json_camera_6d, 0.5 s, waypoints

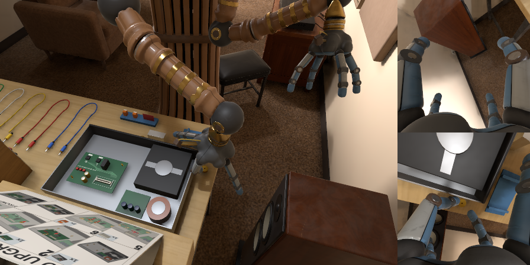R 24 108 819, -16 51 85, 66 -58 47, 34, tips 0 -27 179, 146 0 158, 0 26 179, -146 0 158. L 421 -150 796, -2 96 28, -100 -2 1, 195, tips 0 110 179, 110 0 179, 0 -110 179, -110 0 179. Base. Camera 753, 0 -63 -78
{"right": {"position": [0.024, 0.108, 0.819], "rotation": [-0.732, -0.637, 0.240, 0.661, -0.581, 0.475], "gripper": 0.034, "thumb": [0.000, -0.027, 0.179], "index": [0.146, 0.000, 0.158], "middle": [0.000, 0.026, 0.179], "ring": [-0.146, 0.000, 0.158]}, "left": {"position": [0.421, -0.150, 0.796], "rotation": [-0.013, 0.276, -0.961, -1.000, -0.023, 0.007], "gripper": 0.195, "thumb": [0.000, 0.110, 0.179], "index": [0.110, 0.000, 0.179], "middle": [0.000, -0.110, 0.179], "ring": [-0.110, 0.000, 0.179]}, "base": [0.000, 0.000, 0.000]}

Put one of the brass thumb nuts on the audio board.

{"right": {"position": [0.022, 0.124, 0.840], "rotation": [-0.732, -0.638, 0.240, 0.661, -0.581, 0.475], "gripper": 0.034, "thumb": [0.000, -0.027, 0.179], "index": [0.146, 0.000, 0.158], "middle": [0.000, 0.027, 0.179], "ring": [-0.146, 0.000, 0.158]}, "left": {"position": [0.421, -0.150, 0.796], "rotation": [-0.014, 0.276, -0.961, -1.000, -0.022, 0.008], "gripper": 0.195, "thumb": [0.000, 0.110, 0.179], "index": [0.110, 0.000, 0.179], "middle": [0.000, -0.110, 0.179], "ring": [-0.110, 0.000, 0.179]}, "base": [0.000, 0.000, 0.000]}
